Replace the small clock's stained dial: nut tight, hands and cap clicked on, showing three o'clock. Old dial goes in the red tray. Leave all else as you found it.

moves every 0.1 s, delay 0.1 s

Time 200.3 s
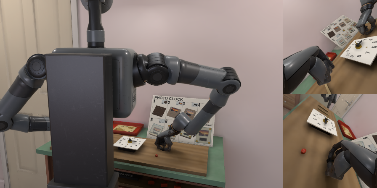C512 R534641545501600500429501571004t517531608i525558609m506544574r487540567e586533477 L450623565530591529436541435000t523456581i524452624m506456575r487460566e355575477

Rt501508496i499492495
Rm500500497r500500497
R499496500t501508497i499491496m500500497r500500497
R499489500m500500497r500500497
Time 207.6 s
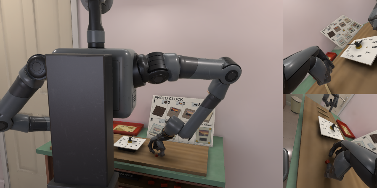C512 R523640527500600500444500583012t517526607i526566609m506544575r487540567e586524482 L450623565530591529436541435000t523456581i524452624m506456575r487460566e355575477

R500506500
hold
Rt500500501
hold
hold
R500501499
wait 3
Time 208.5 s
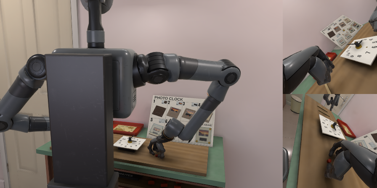C512 R523641527500600500444500583012t517527607i526566609m506544575r487540567e586525482 L450623565530591529436541435000t523456581i524452624m506456575r487460566e355575477

hold
Ri500501501
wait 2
Rt500505500i500495500
hold
R501502499i500495500
Ri500495500
Ri500495500
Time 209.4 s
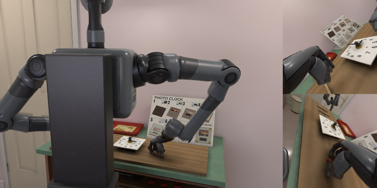C512 R523641527500600500444500583004t517531607i525561609m506544575r487540567e586525482 L450623565530591529436541435000t523456581i524452624m506456575r487460566e355575477

Rt500501500i500495500
Rt500502500i500495500
Rt500499500i500499500
Rt500503499i500498498m500500498r500500499
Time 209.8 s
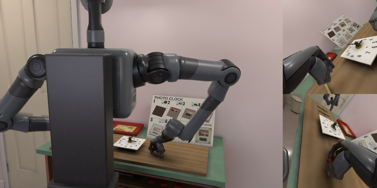C512 R523641527500600500444500583002t517531607i525557609m506544575r487540567e586525482 L450623565530591529436541435000t523456581i524452624m506456575r487460566e355575477

Rt501506498i500495497m500500497r500500497
R500497500t501506498i500494497m500500497
R499490501t501507498i500493497m500500497r500500497
R497483503t501507498m500500497r500500497
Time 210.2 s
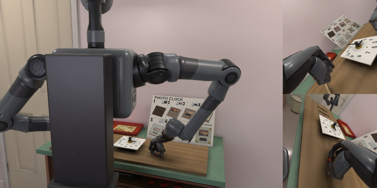C512 R523640527500600500444500583000t517533607i525556608m506544571r487540563e586524481 L450623565530591529436541435000t523456581i524452624m506456575r487460566e355575477

R493478505t501506498i500495498m500500497r500500497
R485471510m500500497r500500497e499481509 Le500499500
R477463517m500500497r500500497
R467466525m500500497e495486524
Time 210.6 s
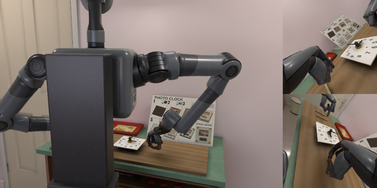C512 R517627532500600500444500583000t517533607i525556608m506544567r487540559e586516484 L450623565530591529436541435000t523456581i524452624m506456575r487460566e355575477

R456477532m500500497r500501498e489501540
R453487534e483505552
R456494532t502506498i500494497m500501498r500501499
R463498527t502507497i500493496r500501499
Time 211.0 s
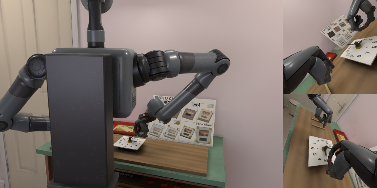C512 R497620546500600500444500583000t517533607i525556608m506544564r487541558e578517504 L450623565530591529436541435000t523456581i524452624m506456575r487460566e355575477

R471498521t502508497r500501499
R480499514r500501499
R487502509t502506498i500494497
R493504506t502504499i500496498
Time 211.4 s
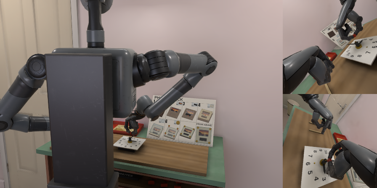C512 R487620553500600500444500583000t517533607i525556608m506545563r486543556e572519514 L450623565530591529436541435000t523456581i524452624m506456575r487460566e355575477

R497507503t502503499i500497499m500500501r500500501
R499507501e497505503
R500504499m500500502e498502502
Rt501504499i500496498r500499501
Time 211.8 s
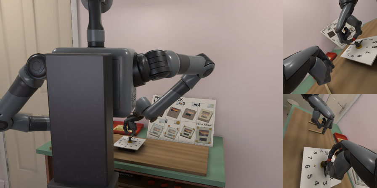C512 R487623553500600500444500583001t517533607i525556609m506545565r486543557e570521516 L450623565530591529436541435000t523456581i524452624m506456575r487460566e355574477

hold
hold
hold
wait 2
R501502501
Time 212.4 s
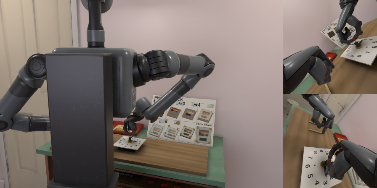C512 R487623553500600500444500583001t517533608i525556609m506545565r487542558e570521516 L450623565530591529436541435000t523456581i524452624m506456575r487460566e355574477

R502504501
R501506501
R500506500
hold
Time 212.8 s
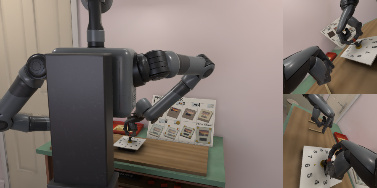C512 R487624554500600500444500583001t517533608i525556609m506545565r487542558e570523516 L450623565530591529436541435000t523456581i524452624m506456575r487460566e355574477

R500502499t501504498
Rt501505498i499495498r500501500
Rt501506498m500500499r500501499
hold
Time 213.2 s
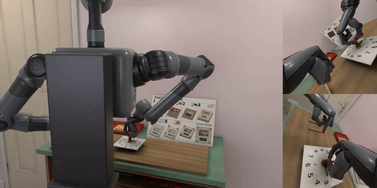C512 R487625554500600500444500583001t517533607i525556609m506545565r487542558e570523516 L450623565530591529436541435000t523456581i524452624m506456575r487460566e355574477

Rt502506498m500500498
Rr500500499
Rt502503498i500496498
Rt501503499i500497499m500500501r500500501
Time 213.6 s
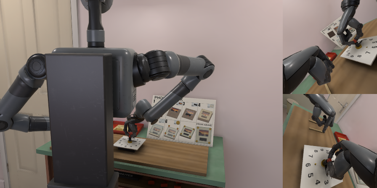C512 R487625554500600500444500583001t517533608i525556609m506545563r486543557e570523516 L450623565530591529436541435000t523456581i524452624m506456575r487460566e355574477

Rt500501500i500499500m500500501r500500501
Rt499500500i500501500
Rt500499500
Rt500498499i500502499
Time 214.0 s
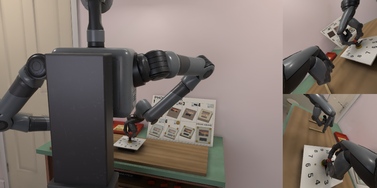C512 R487625554500600500444500583002t516532608i525557610m506545564r486543557e570523516 L450623565530591529436541435000t523456581i524452624m506456575r487460566e355574477

Rt500498500i500502500
Rt501495500i501507500m500500501r500499501
Rt501497500m500499505r500499504
Rt501500500i500504500m500499507r500499505
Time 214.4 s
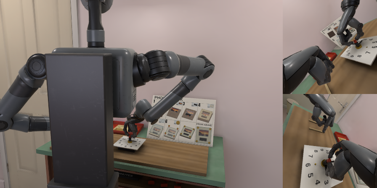C512 R487625554500600500444500583008t517528608i525562609m506545565r487542558e570523516 L450623565530591529436541435000t523456581i524452624m506456575r487460566e355574477

Rt500501500m500499507r500499506
R500499500m500500505r500499505
R500493500m500500503
R501487499m500500502r500500502
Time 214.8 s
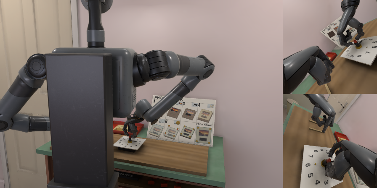C512 R487625554500600500444500583009t517528608i525564609m506544573r487541565e571522515 L450623565530591529436541435000t523456581i524452624m506456575r487460566e355574477

R501490499r500500501
hold
hold
hold
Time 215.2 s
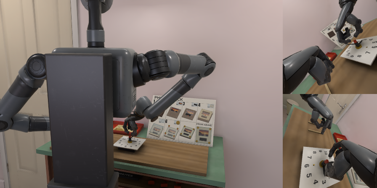C512 R487621554500600500444500583009t517528608i525564609m506544575r487540566e571520515 L450623565530591529436541435000t523456581i524452624m506456575r487460566e355574477

R499500501t500505500i499495500
R498500501
Ri499494500
R499501501t500502500i499494499
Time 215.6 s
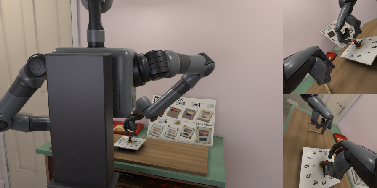C512 R487621554500600500444500583002t517533608i525559609m506544575r487540566e571520515 L450623565530591529436541435000t523456581i524452624m506456575r487460566e355574477

Ri499494500
R500502500t500502500i500495500
Rt500503500i500496500
R500502500t500504500
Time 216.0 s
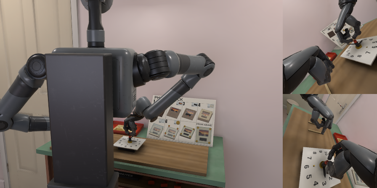C512 R487622554500600500444500583000t517535608i524552609m506544575r487540566e571521515 L450623565530591529436541435000t523456581i524452624m506456575r487460566e355574477

R500504500t500505500
R500507500t500505500i500499500
R500510500
R501512500t500498501
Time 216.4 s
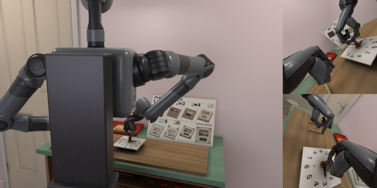C512 R486623554500600501444499583000t517540606i524551609m506544575r487540566e570522516 L450623565530591529436541435000t523456581i524452624m506456575r487460566e355574477

Rt501500500i500497498m500500499
R501511500t501502500i500496498m500500497r500500497
hold
Rm500500497r500500497
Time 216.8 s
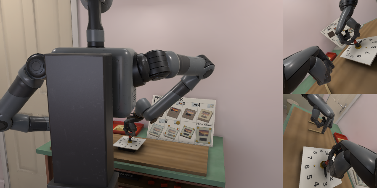C512 R486624554500600501444499583000t517539605i524551608m506544572r487541564e570523516 L450623565530591529436541435000t523456581i524452624m506456575r487460566e355574477

R501509499m500500497r500500498
R502501499t500497503i500503501m500500499r500500499e499495502
R503491499t500487503i501516502m500500503r500500502e501490499
R509483497503501501500t500479502i502522501m500500505r500500504e511491486
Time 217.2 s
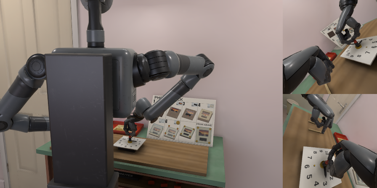C512 R487622554500600500444500583000t517535607i525556609m506544571r487540563e570520516 L449623565530591529436541435000t523456581i524452624m506456575r487460566e355574477

R518479493507504503500t501485500i502520500e521494471
R532480486513510506500t500490500e531503447 Le499501501
R543480483519514509500e533506429 Le500499500
R546483483520514510500i500501500e525501432
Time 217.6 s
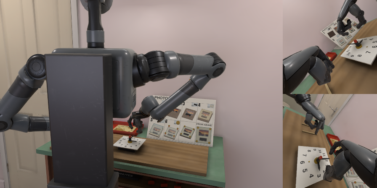C512 R499613550493598519456480588025t517518608i527576609m506544575r487541566e583520495 L449623565530591529436541435000t523456581i524452624m506456575r487460566e355574477

R540486484518512508500e514493448
R528490488513508506500
R516494494508505504500
R508497498504503502500
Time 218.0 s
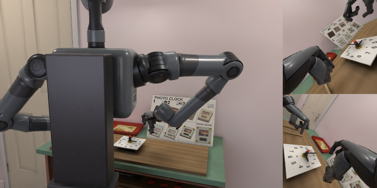C512 R512608546488591539471459586026t517517608i527576609m506544575r487541566e587517479 L450623565530591529436541435000t523456581i524452624m506456575r487460566e355574478

R503499499
hold
hold
hold
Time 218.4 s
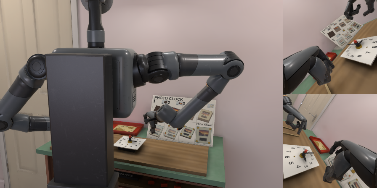C512 R513608546488591541472458586026t517517608i527576609m506544575r487541566e587517478 L450623565530591529436541435000t523456581i524452624m506456575r487460566e355574477

hold
hold
hold
hold
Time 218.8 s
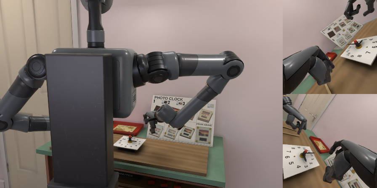C512 R513608546488591540472458586026t517517608i527576609m506544575r487541566e587517478 L450623565530591529436541435000t523456581i524452624m506456575r487460566e355575477

hold
hold
hold
hold
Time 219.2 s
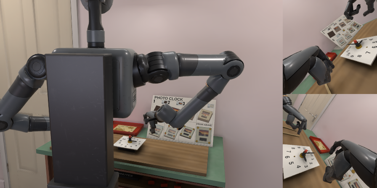C512 R513608546488591540472458586026t517517608i527576609m506544575r487541566e587517478 L450623565530591529436541435000t523456581i524452624m506456575r487460566e355575477

done
